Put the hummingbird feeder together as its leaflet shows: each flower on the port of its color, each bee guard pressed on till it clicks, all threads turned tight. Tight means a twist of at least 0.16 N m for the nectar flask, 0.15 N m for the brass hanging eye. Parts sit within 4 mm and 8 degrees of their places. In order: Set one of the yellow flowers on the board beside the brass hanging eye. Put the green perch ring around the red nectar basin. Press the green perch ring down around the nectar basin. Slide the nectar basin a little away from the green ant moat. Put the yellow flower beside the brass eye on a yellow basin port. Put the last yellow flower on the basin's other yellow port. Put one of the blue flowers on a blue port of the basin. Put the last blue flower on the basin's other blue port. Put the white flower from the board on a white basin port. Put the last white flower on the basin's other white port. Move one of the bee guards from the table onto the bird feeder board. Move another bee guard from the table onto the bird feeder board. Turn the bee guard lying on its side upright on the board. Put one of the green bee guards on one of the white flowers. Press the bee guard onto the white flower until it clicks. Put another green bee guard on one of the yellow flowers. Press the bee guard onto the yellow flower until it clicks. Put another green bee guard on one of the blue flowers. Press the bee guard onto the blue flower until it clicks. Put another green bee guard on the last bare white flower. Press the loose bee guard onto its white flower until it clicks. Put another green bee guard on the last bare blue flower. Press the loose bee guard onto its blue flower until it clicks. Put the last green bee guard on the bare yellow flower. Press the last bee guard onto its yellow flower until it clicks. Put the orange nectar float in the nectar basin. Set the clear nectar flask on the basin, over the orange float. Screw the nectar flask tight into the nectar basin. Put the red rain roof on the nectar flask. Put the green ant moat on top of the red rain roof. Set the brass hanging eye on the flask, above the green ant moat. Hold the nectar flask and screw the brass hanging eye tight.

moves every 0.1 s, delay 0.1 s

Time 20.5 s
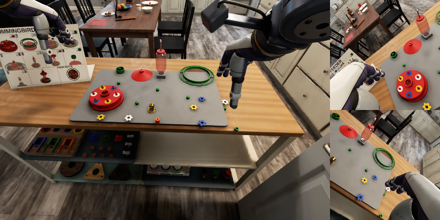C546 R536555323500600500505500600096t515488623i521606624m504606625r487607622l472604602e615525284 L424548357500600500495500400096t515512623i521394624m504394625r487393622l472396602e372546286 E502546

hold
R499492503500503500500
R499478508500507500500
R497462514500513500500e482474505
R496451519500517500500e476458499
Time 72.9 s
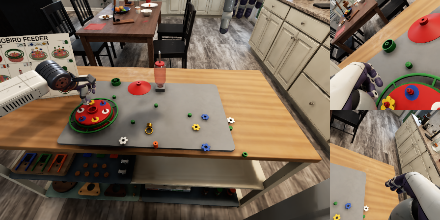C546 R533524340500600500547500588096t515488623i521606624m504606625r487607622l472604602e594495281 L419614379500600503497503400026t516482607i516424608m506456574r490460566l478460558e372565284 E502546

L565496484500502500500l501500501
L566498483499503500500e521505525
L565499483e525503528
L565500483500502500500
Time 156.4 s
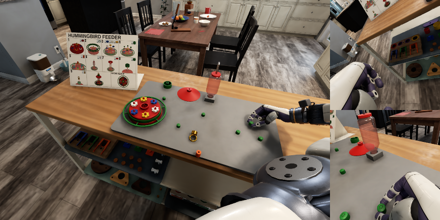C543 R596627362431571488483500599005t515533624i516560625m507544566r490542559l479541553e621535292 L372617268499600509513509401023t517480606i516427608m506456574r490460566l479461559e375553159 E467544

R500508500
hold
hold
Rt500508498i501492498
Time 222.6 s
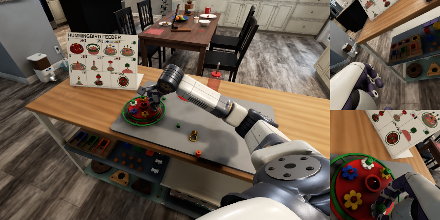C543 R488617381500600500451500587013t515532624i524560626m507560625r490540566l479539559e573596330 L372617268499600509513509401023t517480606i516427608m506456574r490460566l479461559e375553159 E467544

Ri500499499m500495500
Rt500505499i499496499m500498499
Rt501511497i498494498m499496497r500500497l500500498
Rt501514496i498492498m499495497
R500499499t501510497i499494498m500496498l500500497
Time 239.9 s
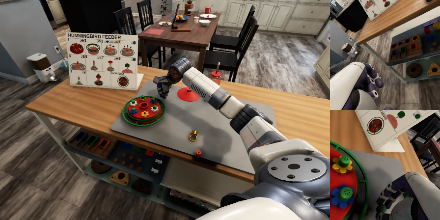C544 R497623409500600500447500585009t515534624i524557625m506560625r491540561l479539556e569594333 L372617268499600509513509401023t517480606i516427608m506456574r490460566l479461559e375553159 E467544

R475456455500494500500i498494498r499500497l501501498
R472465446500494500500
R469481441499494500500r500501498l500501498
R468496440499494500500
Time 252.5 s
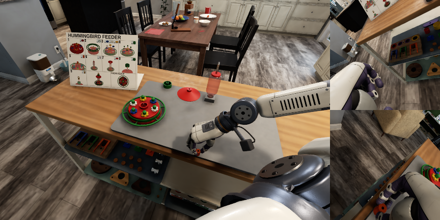C543 R530623326500600500400500505010t514534625i525558626m506559625r490540561l479539555e616529300 L372617268499600509513509401023t517480606i516427608m506456574r490460566l479461559e375553159 E467544

R465476536500513500500i498493497l500500498
R459477543500515500500r500501497l500500498
R458478545500516500500m500495498l500501498
R459479545500517500500t502512497r500501498
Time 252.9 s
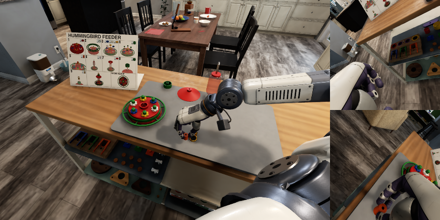C543 R517614340500600500402500522009t514534625i524558626m506559625r490541558l479540553e614538307 L373617268499600509513509401023t517480606i516427608m506456574r490460566l479461559e375553159 E467544

R459481545500517500500t502513496i498492498r500501498l500501499e465597535
R458484545501516500500l500501499
R454486547501516500500r500501499
R453490548501516500500i498492497r499502499l500501500
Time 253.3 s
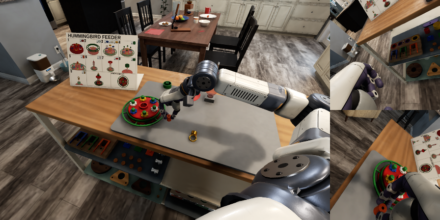C543 R499607360499600499411500545009t514534625i524558626m506559625r490542556l478541551e596579324 L372617268499600509513509401023t517480606i516427608m506456574r490460566l479461559e374553159 E467544

R453495548501516499500
R454501547501516499500
R456507545501516499500
R462513539501514500500
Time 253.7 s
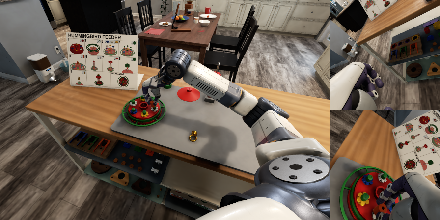C543 R483606376500600499421500562009t514534625i524558626m506559625r490543556l478542551e577587333 L372617268499600509513509401023t517480606i516427608m506456574r490460566l479461559e375553159 E467544

R472515528501510500500
R485510515
hold
hold
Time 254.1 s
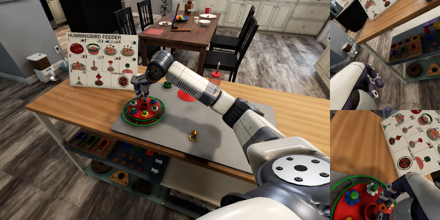C543 R474610386500600499429500570009t514534625i524558626m506559625r489543556l478542551e562590337 L373617268499600509513509401023t517480606i516427608m506456574r490460566l479461559e375553159 E467544

R500500499501500500500
R500501500
hold
hold
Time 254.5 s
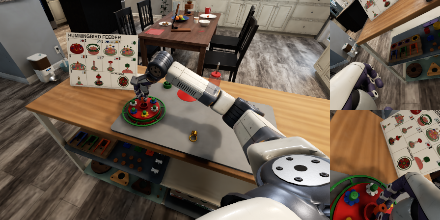C543 R474610386500600500429500570009t514534625i524558626m506559625r489543556l478542551e563590337 L372617268499600509513509401023t517480606i516427608m506456574r490460566l479461559e375553159 E467544

hold
R499501499
R499502499
R499508499
R500513500
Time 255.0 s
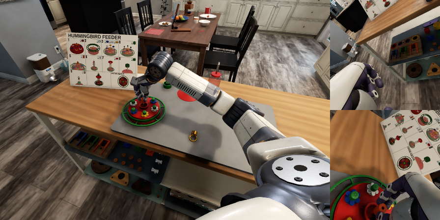C543 R474611386500600500429500570009t514534625i524558626m506559625r489543556l478542551e563590337 L372617268499600509513509401023t517480606i516427608m506456574r490460566l479461559e375553159 E467544

R500517500
R500516500
R500510500
hold
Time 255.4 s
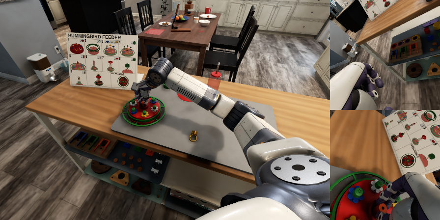C543 R474616386500600500429500570009t514534625i524558626m506559625r489543556l478542551e563592336 L372617268499600509513509401023t517480606i516427608m506456574r490460566l479461559e375553159 E467544

hold
Rt502510497i499494498m500496498
R500499500t501503499i500498499m500499499
Rt500499500i500501500m500501500
R500496500t500497500i499503500m500503500
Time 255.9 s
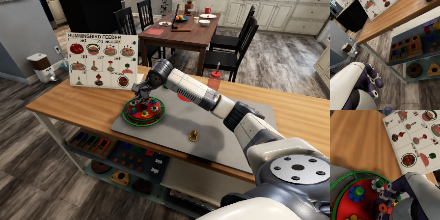C543 R474617386500600500429500570010t514534625i525558626m506559625r489543556l478542551e563593336 L372617268499600509513509401023t517480606i516427608m506456574r490460566l479461559e375553159 E467544

R501487500t500495500i500505500m500505500
R505477502t501484499i500517499m500517500r500498503l501498503
R521470506500502500500t501477499i499524499m500524500r501496505l500499503
R539469512500503500500t501482500i499520499m500519500r500499505l501498505
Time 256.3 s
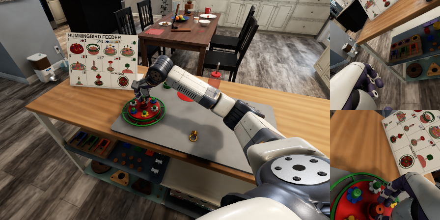C543 R475612386500600500429500570023t514527625i524565626m506566625r490543556l478541552e563591336 L372617268499600509513509401023t517480606i516427608m506456574r490460566l479461559e375553159 E467544

R553469516500504500500r500499503l500499503
R556468517500504500500m500502500r500500502
R557467517499504500500r500500502l500500502
R556467516499504500500r500500502
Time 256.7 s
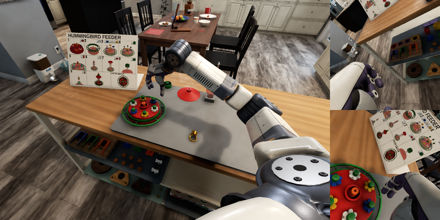C543 R492600391500600500433500574060t515509625i523585625m506585625r490540562l478539556e575584336 L372617268499600509513509401023t517480606i516427608m506456574r490460566l479461559e374553159 E467544

R558468517500504500500r500500502e533476491
R558470517500504500500r500500502l501500502e531476490
R559471518500504500500r500500502e528478489
R559472518500504500500r500500502e524480489
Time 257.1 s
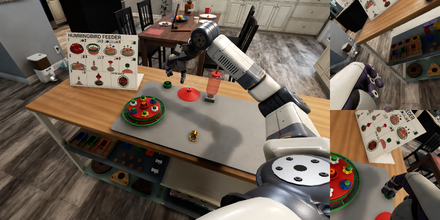C543 R514588397500600500436500577061t515509625i523585625m506584625r490540564l478540558e588575332 L372617268499600509513509401023t517480606i516427608m506456574r490460566l479461559e375553159 E467544

R559474518500504500500e522480489
R561476518500504499500
R562480518500504499500
R562484518500504500500
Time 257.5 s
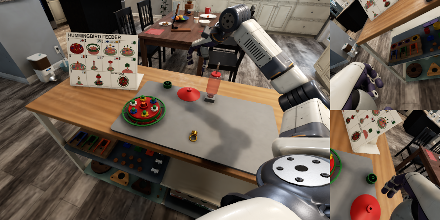C543 R537577404500600500441500580061t515509625i523585625m506584625r490540566l479539559e596567328 L372617268499600509513509401023t517480606i516427608m506456574r490460566l479461559e375553159 E467544

R555492517500504500500
R545498514500503500500
R527501508
hold
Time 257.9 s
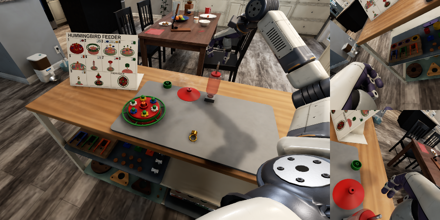C543 R560573411499600500445500583061t515509625i523585625m506584625r490540566l479539559e601563324 L372617268499600509513509401023t517480606i516427608m506456574r490460566l479461559e375553159 E467544

hold
R499500500
hold
R499506500500501500500
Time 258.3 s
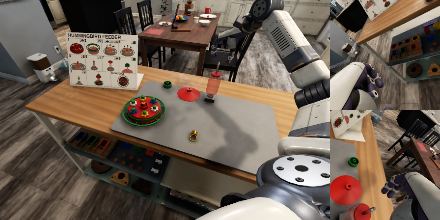C543 R562573411500600500445500583061t515509625i523585625m506584625r490540566l479539559e601563324 L372617268499600509513509401023t517480606i516427608m506456574r490460566l479461559e375553159 E467544

R497516498500503500500
R496525497500504500500
R495529496500504500500
R496529497500504500500
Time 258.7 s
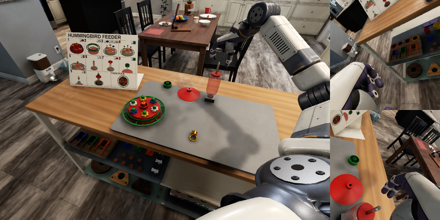C543 R561579410500600500447500585061t515509625i523585625m506584625r490540566l479539559e604563322 L372617268499600509513509401023t517480606i516427608m506456574r490460566l479461559e375553159 E467544

R498527498
R500523500
R500519500
R500512500
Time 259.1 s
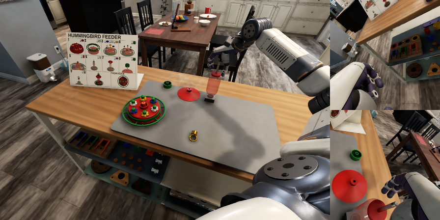C543 R560590410500600500451500587061t515509625i523585625m506584625r490540566l479539559e607561318 L372617268499600509513509401023t517480606i516427608m506456574r490460566l479461559e375553159 E467544

R500506500
hold
hold
hold
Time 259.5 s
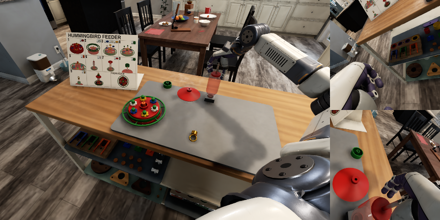C543 R560592410500600500451500587061t515509625i523585625m506584625r490540566l479539559e608561317 L372617268499600509513509401023t517480606i516427608m506456574r490460566l479461559e375553159 E467544

Rt500504500i500495501m500495500
hold
Ri500495500m500495500
Rt500504500i500495500m500495500
Ri500495500m500495500
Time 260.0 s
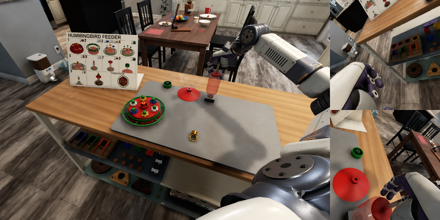C543 R560592410500600500451500587052t515513625i523579626m506579625r490540566l479539559e608561317 L372617268499600509513509401023t517480606i516427608m506456574r490460566l479461559e375553159 E467544

Rt500504500i500495500m500495500
Rt500504500i500494500m500495500
Rt500504500i500494500m500495500
Rt500505500i500494500m500495500
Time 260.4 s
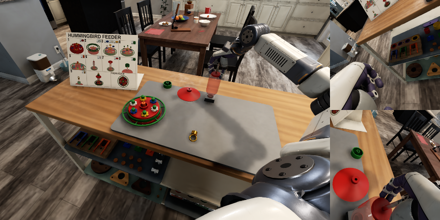C543 R560592410500600500451500587041t515517625i523573626m506573626r490540566l479539559e608561317 L372617268499600509513509401023t517480606i516427608m506456574r490460566l479461559e375553159 E467544

Rt500502500i500498500m500499500
Rt501510499i500496499m500496499r500500499l500500499
Rt501518496i499493498m500493497r500500497l500500497
Rt502522495i499490497m499490496
Rr500500497
R500495500t502521495i499488497m500487496r500500497l501501498
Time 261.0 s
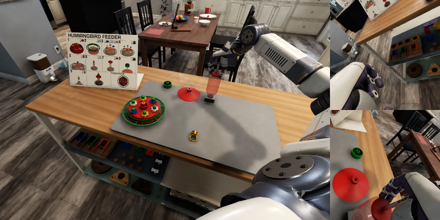C543 R560592410500600500450500587038t515519624i524571626m506572625r490540564l479540557e608561317 L372617268499600509513509401023t517480606i516427608m506456574r490460566l479461559e375553159 E467544

R500486500l501501498
R496477499500497500500m500488497r500500497l501501498
R488473496500492500500r500500497l500500498
R474473492500484500500
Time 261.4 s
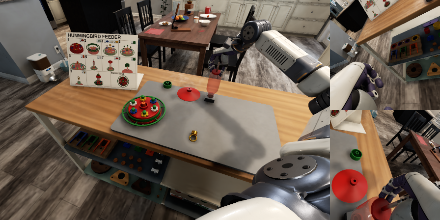C544 R559588410500600500450500586037t515519624i525570625m507571625r490540561l479540555e607562318 L372617268499600509513509401023t517480606i516427608m506456574r490460566l479461559e375553159 E467544

R460475488500477500500r500501497l500500498
R451479486500471499500
R447481485500469499500
R446483485499468500500r500501499l500501499
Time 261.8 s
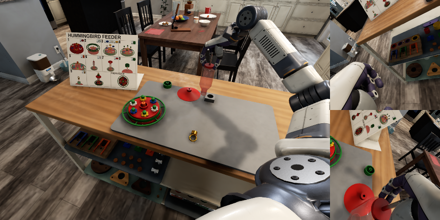C543 R546579406500600500428500569037t515519624i525570625m506571626r490541557l479541552e598567326 L372617268499600509513509401023t517480606i516427608m506456574r490460566l479461559e374553159 E467544

R445484484499468500500
R445486484500468500500
R445487484500469500500r499501499
R445489484500469500500
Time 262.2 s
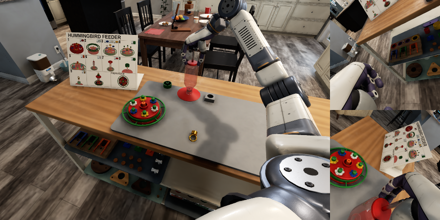C544 R525573400500600500406500533037t515519624i525570625m506571626r490542556l478541551e583569336 L372617268499600509513509401023t517480606i516427608m506456574r490460566l479461559e375553159 E467544

R445491484500469500500
R445494484500469500500
R444497484499469500500e455486512
R445501484499469500500e456484509
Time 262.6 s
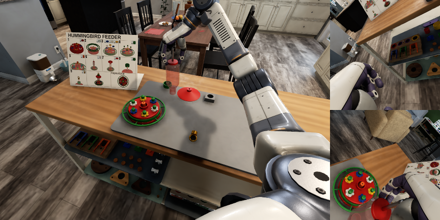C543 R504569394500600500400500492037t515519624i525570625m506571626r490542556l478542551e564567344 L372617268499600509513509401023t517480606i516427608m506456574r490460566l479461559e375553159 E467544

R446505484500469500500e456481508
R449509485500470501500e456484505
R453513487500472501500
R466512490500480500500
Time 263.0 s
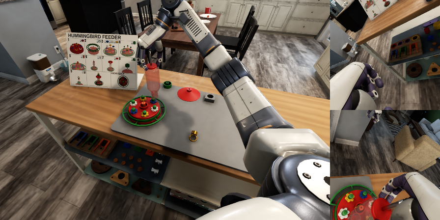C543 R483571388500600500412500452037t515519624i525570625m506571626r490542556l478542551e547560348 L372617268499600509513509401023t517480606i516427608m506456574r490460566l479461559e375553159 E467544

R482507494500490500500
R496502498
hold
hold
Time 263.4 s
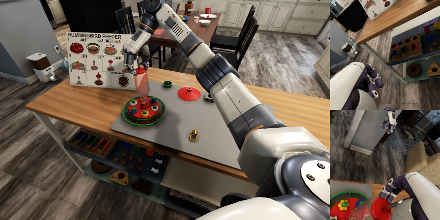C543 R474574386500600500422500437037t515519624i525570625m506571626r490542556l478542551e537558348 L373616268499600509513509401023t517480606i516427608m506456574r490460566l479461559e375553159 E467544

R501501500501500503500
R501501499502500505500
R502501499502500504500
hold
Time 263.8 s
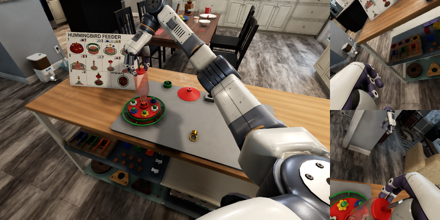C543 R474575386497600501422498437037t515519624i525570625m506571626r490542556l478542551e539560348 L373616268499600509513509401023t517480606i516427608m506456574r490460566l479461559e375553159 E467544

hold
hold
R497500499
R497502499
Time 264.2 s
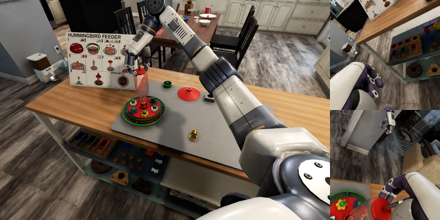C543 R474575386495600502422497437037t515519624i525570625m506571626r490542556l478542551e540561348 L372616268499600509513509401023t517480606i516427608m506456574r490460566l479461559e375553159 E467544

R497507499
R499513500i497488497r500501500
R499516500
R500515500
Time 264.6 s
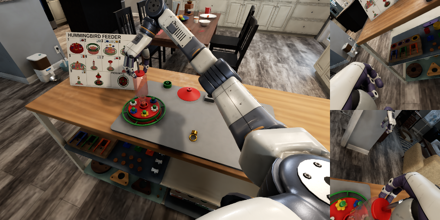C543 R473578385495600502423498437037t515519624i524571625m506571626r490543556l478542551e540563347 L372616268499600509513509401023t517480606i516427608m506456574r490460566l479461559e375553159 E467544

R500510499
R500505500
hold
hold
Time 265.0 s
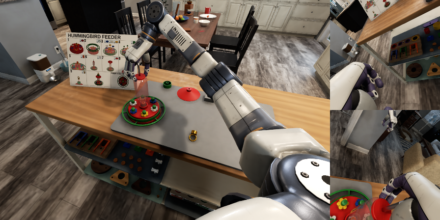C543 R473581386495600502422497437037t516518624i523569625m506570625r490543556l478542551e540565348 L372616268499600509513509401023t517480606i516427608m506456574r490460566l479461559e374553159 E467544

hold
R499504501499521498500t501525494
R500505501498542497500t501526494
R501505501497556497500m500489496
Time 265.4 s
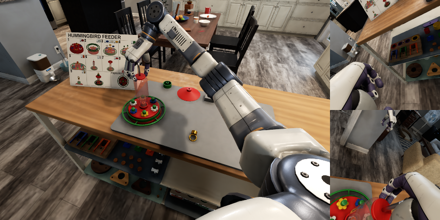C543 R473581386496600502418498443037t516518624i523569625m506570625r490543556l478542551e542565348 L372616268499600509513509401023t517480606i516427608m506456574r490460566l479461559e375553159 E467544

R501505501497557498500t501526494e542512493
R501505501498558498500
R501505501498558499500
R501505500499558500500
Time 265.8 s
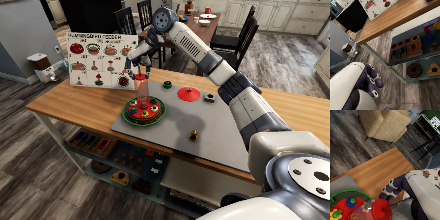C543 R474581386500600501401500513037t513518624i523569625m506571625r490543556l478542551e558571345 L372617268499600509513509401023t517480606i516427608m506456574r490460566l479461559e375553159 E467544

R501505500499557500500
R501505500499558499500
R501505499499558499500t505524494i499487497m500486496
R501505499499558499500
